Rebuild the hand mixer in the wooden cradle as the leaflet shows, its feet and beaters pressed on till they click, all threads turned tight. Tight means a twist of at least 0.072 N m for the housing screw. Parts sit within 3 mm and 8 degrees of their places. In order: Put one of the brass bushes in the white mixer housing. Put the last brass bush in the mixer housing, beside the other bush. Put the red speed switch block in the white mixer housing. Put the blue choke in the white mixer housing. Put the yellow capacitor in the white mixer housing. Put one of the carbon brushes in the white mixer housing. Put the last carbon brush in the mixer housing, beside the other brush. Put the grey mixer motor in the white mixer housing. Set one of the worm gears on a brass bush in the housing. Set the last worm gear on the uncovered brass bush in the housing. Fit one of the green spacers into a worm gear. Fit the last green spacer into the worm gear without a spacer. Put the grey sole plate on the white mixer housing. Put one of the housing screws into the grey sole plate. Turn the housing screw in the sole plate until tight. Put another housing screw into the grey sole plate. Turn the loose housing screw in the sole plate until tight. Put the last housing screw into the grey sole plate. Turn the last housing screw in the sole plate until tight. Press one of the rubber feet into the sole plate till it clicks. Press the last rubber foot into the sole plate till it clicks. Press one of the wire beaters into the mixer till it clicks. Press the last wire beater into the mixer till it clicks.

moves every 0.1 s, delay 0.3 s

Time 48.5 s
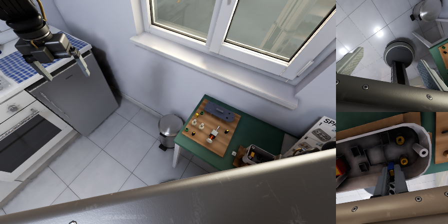C556 R625678278500600500583500444011e657555264 L417583338500600500598500517110e384501287

R499503500
R500500500
hold
hold
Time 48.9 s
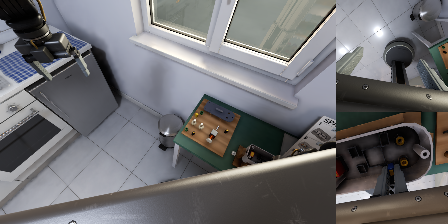C556 R625679279500600500583500444011e657556265 L417583338500600500598500517110e384501288

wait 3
R500500500500500500510
R499500500500500500503
hold
R499497500
R500492500
R500483500
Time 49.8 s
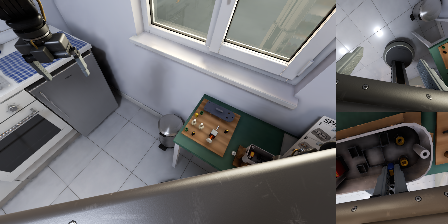C556 R625679278500600500583500444014e656556265 L417583338500600500598500517110e384501287

R500474500
R497467504500499500500
R492465509500496500500
R482473521500491500500
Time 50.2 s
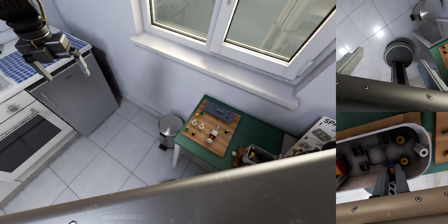C556 R625675278500600500583500444014e657552261 L417583338500600500598500517110e384501287

R471486534499487500500
R462497545499483500500
R458500550499481500512
R457501551500480500500
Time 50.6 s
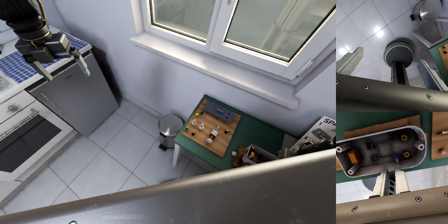C556 R620663284500600501587501450014e657550262 L417583338500600500598500517110e384501288

R457500551500481500500
R456500550500481500500e470521561
R456499550500481499500
R457499550500480499500
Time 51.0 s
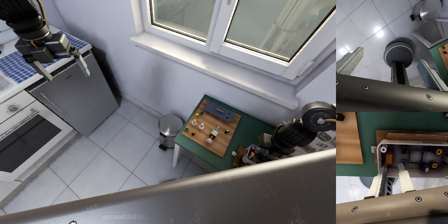C556 R604663303499600500596501474026e650562282 L417583338500600500598500517110e384501287

R457500550500480500500
R456500551500480500500
R457500550501481500500
R457499550501481500500
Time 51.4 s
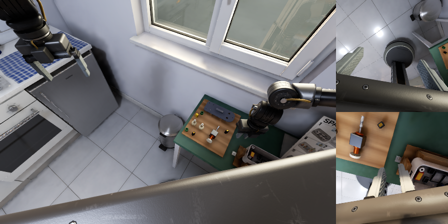C556 R588663323500600500600500500026e637568305 L417583338500600500598500517110e384501287

R456499550500481500500e451497541
R457500550500480500500e447491540
R457501551501480500500e446492535
R460509547501482500500e448501527
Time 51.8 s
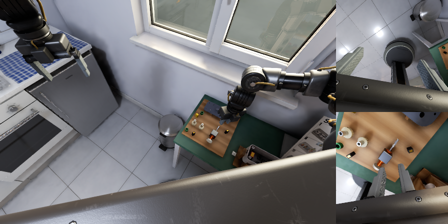C556 R571663343500600500597500526026e619571322 L417583338500600500598500517110e384501288

R464521541501484500500
R473533531501488500500
R484541519501492500500
R494539508
